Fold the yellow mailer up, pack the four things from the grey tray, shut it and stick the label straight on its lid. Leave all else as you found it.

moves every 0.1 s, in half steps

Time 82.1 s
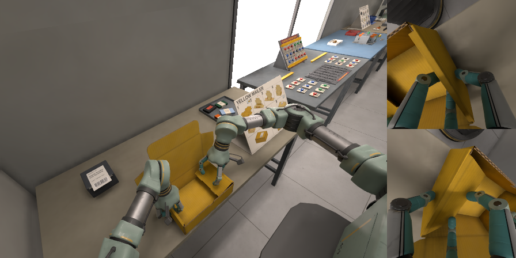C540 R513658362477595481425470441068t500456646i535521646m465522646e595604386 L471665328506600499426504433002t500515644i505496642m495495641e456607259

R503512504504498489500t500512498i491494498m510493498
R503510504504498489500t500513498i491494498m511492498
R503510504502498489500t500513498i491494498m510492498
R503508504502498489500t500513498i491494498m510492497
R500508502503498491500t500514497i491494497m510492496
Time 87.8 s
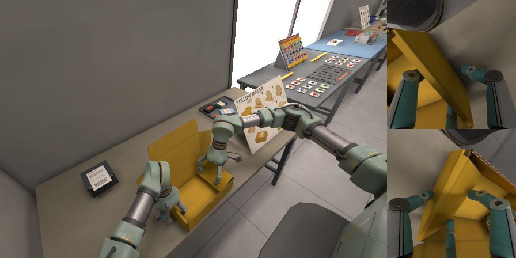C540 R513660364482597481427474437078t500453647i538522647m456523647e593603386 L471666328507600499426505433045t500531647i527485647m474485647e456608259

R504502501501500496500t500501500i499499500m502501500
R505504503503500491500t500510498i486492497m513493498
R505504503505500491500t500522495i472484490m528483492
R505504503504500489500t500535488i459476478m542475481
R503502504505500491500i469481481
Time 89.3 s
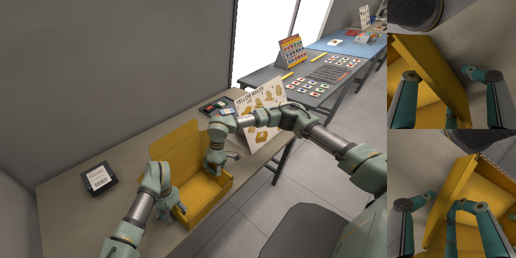C540 R515663367494598484425485436017t500461647i505500637m495501637e589601384 L471666328507600499426505433046t500531647i527483647m474483647e456608259

R509500507496500501500t500507498i484494488m515494490 Lm499501500
R512500508494500503500t500504499i483494487m516494489
R512500510493502505500 Li500504500m499503500
R512502510491502508500 Li500506499m500504499
R512502510491502510500 Lm500506499
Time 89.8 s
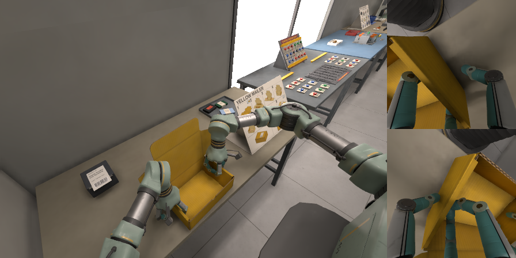C540 R516662368491598480425480437013t500466646i505500638m495501637e592602385 L471666328507600499426505433048t500531647i527480647m473481647e457608259

R514504510491502510500m516493488 Li500507499
R514504512491502508500 Li500508499m500507499
R514506512493502505500i482492486 Li500509499
Li500510499m500508499
Rt500501500i482491485 Lm500509499
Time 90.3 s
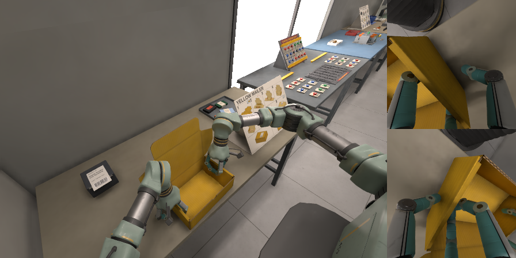C540 R517662369486596474426473438013t500468646i505502639m495503638e596605386 L472666329507600499426505433048t500531647i527481647m473481647e457608259

Rm516491487 Li500511499
R509506507 Li500512499m500509499
Lm500510499
R509506507500502500500 Li500513498m500510498
R512506508495502505500 Lm500510498
R512504508491502510500 Li500513498m500510498
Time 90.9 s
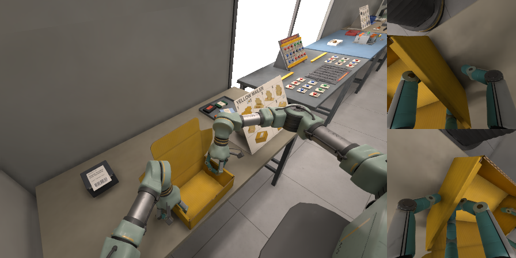C540 R517662369485595473426471439013t500468646i505502639m495503638e596605386 L472666329508600500426505433047t500531647i527482647m473483647e457609260

R512504508488500512500 Li500513498
R512502510486500514500t500503499i480489484m518489486 Lm500510499
R512502510486500514500t500520490i465480475m533481477 Li500514498
R512502510484502515500 Li500514497m500510498
R512502508484502515500i464479472m535480474
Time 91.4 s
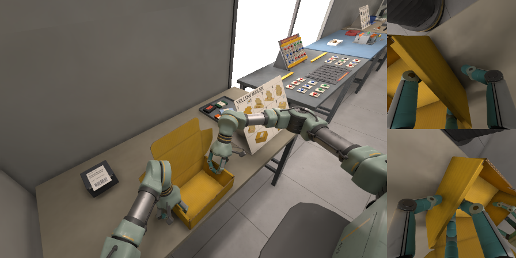C540 R517661369475590464430457442010t500472644i504502645m495503644e602609388 L472666329507600500426505433046t500531647i527484647m473484647e457609260

R512508508486502514500t500519491i461478464m538478466
R511510506489502510500t500520491i460478462m540477463 Lm501510498
Ri460478460m540477461
Rt500521491
Rt500522490i459478458m540477458 Li500514498m501509499
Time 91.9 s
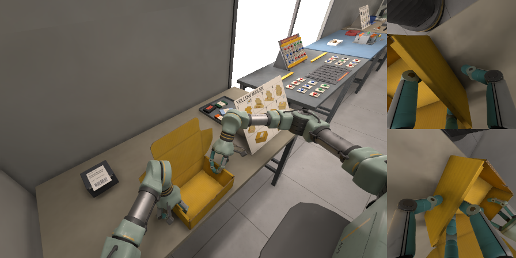C540 R517660370469585458433449446009t500472643i505502648m496502648e606613388 L472666329507600499426505433046t500531647i527484646m473485646e457609260

hold
hold
R504512501505500495500t500511496i476486483m523486483 L500496498i500514497
R502510502507498493500t500499500i500499500m500499500 L507496505
R498508502511498492500t500498500i501500500m499500500 L514494512
R496506501511498492500t500497500i502500499m498500499 L517488515
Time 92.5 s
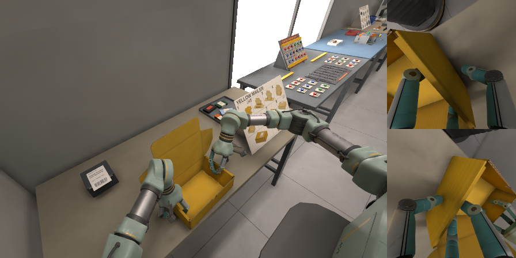C540 R517661370471587460432452444013t500472643i507505650m495505649e605612388 L473666330507600499426505433043t500531647i527490646m474490646e457609261

R492500499513498492500t500496500i502499498m497499498 L512464512m500504499
R491496497513496492500t500490502i508503498m490503499 L509436507i499504499m500497500
R491498495518496485500t500480503i521512497m476512498 L504412501i499500500m500493501
R491504495523496478500t500479503i527515496m471515497 L502402498i500498501m500492501
R491508493530496471500t500491501i525514495m473513496 L502400498i500497501
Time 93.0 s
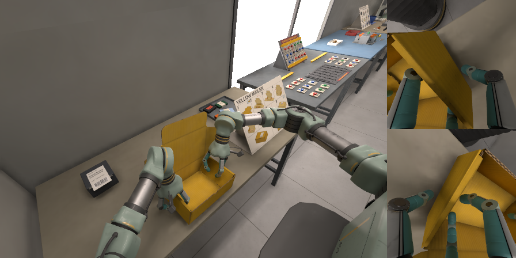C540 R516662370481594471430466437060t500450647i528516645m473517645e599607387 L475653332507600499426505433043t500531647i527493646m474486646e458601263

R489510494531496466500t500502500i510506499m481508496 L501404496i501497501
R491512493533496464500t500508500i499500502m488504498 L502430498i501497500
R491514495533496464500t500508500i494497503m495500500 L502458498i502499500
R491514495534496464500t500507500i493496502m505497503 Li500497500
R493514497533496468500t500503500i498498500m502500503 Li499495501
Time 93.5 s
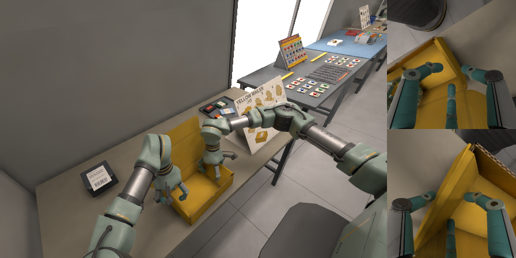C540 R514665370506600492427499431065t500458647i530518647m461521644e583599381 L475642332507600499426505433044t500531647i528488646m474485646e458593263

R498508498523496478500t500499500i496497500m510496503
R502502502512498490500i496497500m510495502
R507498505502500500500m510495501
R509496507i496497500m510494500
R512496508493502507500i495497500m509494500
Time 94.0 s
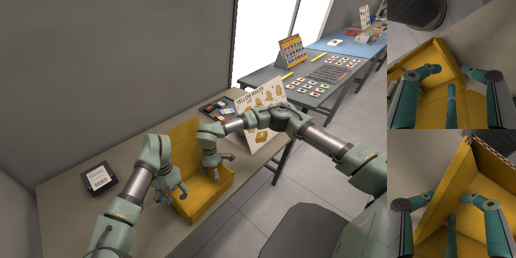C540 R515666371512599499428508431056t500456647i526515647m471518647e577596378 L475642332507600499426505433045t500531647i527485647m474485646e458593264

R511494506491500510500
R509494507490502512500i495497500
R511496506490502512500i495497500m505496499
R509496507490502512500i495497500m505496499
R511498506490502512500i495497500m505496500
